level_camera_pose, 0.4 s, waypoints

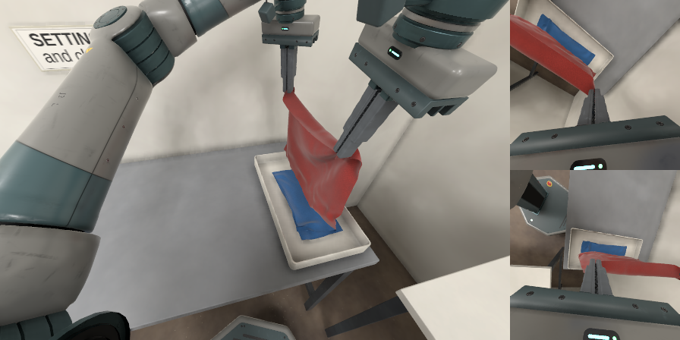R 157 187 255, -7 98 20, -23 -22 95, 2. L 100 187 566, 13 98 17, -85 2 52, 3. Base. Camera 1350, 0 68 73, 100 0 0
R539547314493598520477478595002 L525547391513598517415502552003 B500500500

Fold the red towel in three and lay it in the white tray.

R539547314492598521478478595000 L525547391512598517415502552004 B500499500
